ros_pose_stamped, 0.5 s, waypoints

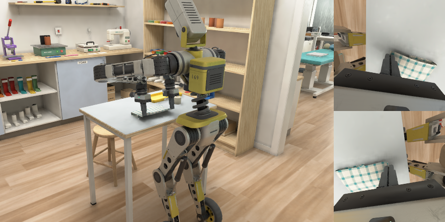R 259 -65 49, -19 0 -98, -98 1 19, 2. L 275 148 47, -19 0 -98, 98 -1 -19, 2. Base. Camera -1001 1110 651, 70 -63 -34, -66 -75 3
right_pose: {position: {x: 0.2593, y: -0.0649, z: 0.0491}, orientation: {x: 0.700, y: -0.708, z: -0.068, w: 0.067}}
right_gripper: {position: 0.0017}
left_pose: {position: {x: 0.2749, y: 0.1479, z: 0.0467}, orientation: {x: -0.709, y: -0.699, z: 0.067, w: 0.068}}
left_gripper: {position: 0.0021}
base: {forward: 0.0000, left: 0.0000, turn_left: 0.000}

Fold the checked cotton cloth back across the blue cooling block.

right_pose: {position: {x: 0.2488, y: -0.0651, z: 0.0176}, orientation: {x: 0.699, y: -0.708, z: -0.075, w: 0.072}}
right_gripper: {position: 0.0117}
left_pose: {position: {x: 0.2653, y: 0.1484, z: 0.0183}, orientation: {x: -0.708, y: -0.699, z: 0.073, w: 0.076}}
left_gripper: {position: 0.0121}
